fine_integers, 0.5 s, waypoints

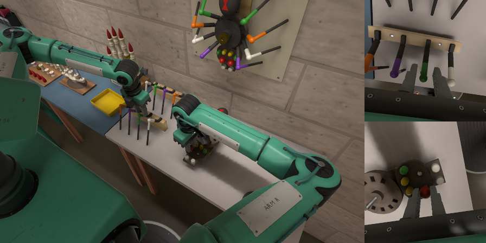R 480 -34 90, 0 0 -100, -98 18 0, 19. L 501 221 125, 4 0 -100, -1 -100 0, 30. Base. Camera 103 -323 801, 50 41 -76, 56 -82 -8
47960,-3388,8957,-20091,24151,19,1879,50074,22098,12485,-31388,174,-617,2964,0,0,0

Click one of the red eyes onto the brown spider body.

47930,-3496,8689,-20012,24210,-39,0,50072,22085,12476,-31373,172,-616,2964,3,9,5
